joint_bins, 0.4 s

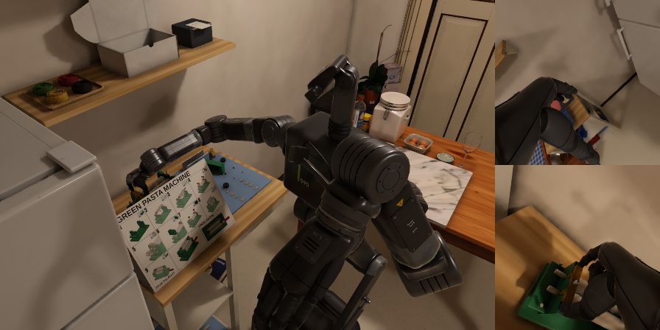R joints 13 69 -13 92 33 -83 81, 410 -605 129, 2 0 -100, 31 -95 1, 43, tips 16 8 124, 15 86 126, 7 45 63, -10 43 56, -22 42 51. L joints 114 36 -48 63 63 -114 17, 515 322 621, 0 0 -100, -100 0 0, 96, tips 15 12 123, 21 -106 124, 4 -106 125, -13 -107 122, -28 -104 102. Torso joints 361. Base. Camera 746 514 1090, -50 -62 -61, -77 63 -2

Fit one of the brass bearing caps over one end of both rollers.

128 128 128 128 128 128 128 127 128 120 128 128 136 128 128 128 128 128 128 128 128 128 128 128 128 128 128 128 128 128 255 128 128 128 128 128 128 128 128 128 128 128 128 128 128 128 128 128 128 128
